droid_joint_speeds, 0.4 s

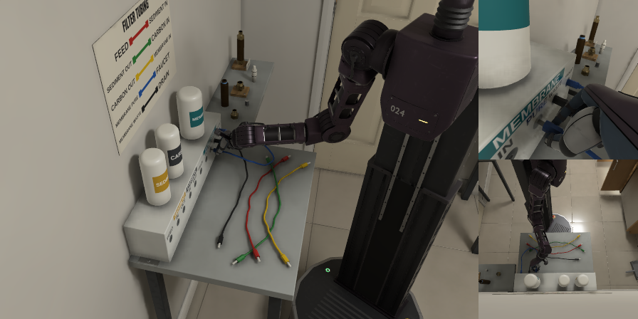R joints -12 9 44 92 -29 -72 121, 195 -556 898, 32 -43 -84, -82 -58 -2, 4, tips 12 28 104, 13 50 105, 6 38 52, -8 36 47, -18 35 43. Torso joints 860. Base. Camera 984 239 1851, -56 -49 -67, -66 75 0

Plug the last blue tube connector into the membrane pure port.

[0.02, 0.03, 0.00, -0.04, 0.00, 0.00, -0.01, 1.00, 0.005, 0.025, -0.014, 0.007, -0.025, -0.015, 0.000, 0.000, 0.000, 0.000, 0.000, 0.000, 0.000, 0.000, 0.000, 0.000, 0.000, 0.000, 0.000]
